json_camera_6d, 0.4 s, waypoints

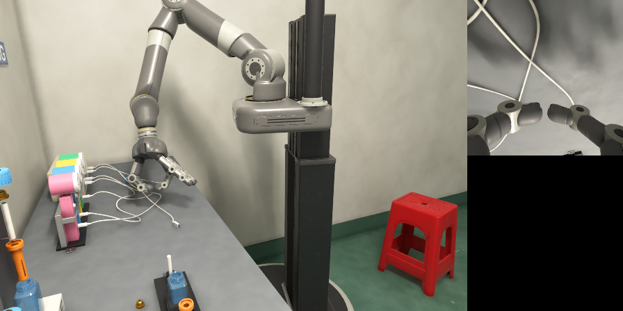R -258 114 1050, 14 99 -6, 99 -14 -7, 5, tips 0 -16 157, 30 125 157, 0 13 160, -30 125 157. Base. Camera 462, -4 -96 -28
{"arm": {"position": [-0.258, 0.114, 1.050], "rotation": [0.082, 0.052, 0.995, 0.987, -0.140, -0.074], "gripper": 0.005, "thumb": [0.000, -0.016, 0.157], "index": [0.030, 0.125, 0.157], "middle": [0.000, 0.013, 0.160], "ring": [-0.030, 0.125, 0.157]}, "base": [0.000, 0.000, 0.000]}

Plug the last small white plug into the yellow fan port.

{"arm": {"position": [-0.205, 0.147, 0.982], "rotation": [-0.384, 0.003, 0.923, 0.888, -0.273, 0.371], "gripper": 0.005, "thumb": [0.000, -0.015, 0.157], "index": [0.030, 0.125, 0.157], "middle": [0.000, 0.013, 0.160], "ring": [-0.030, 0.125, 0.157]}, "base": [0.000, 0.000, 0.000]}
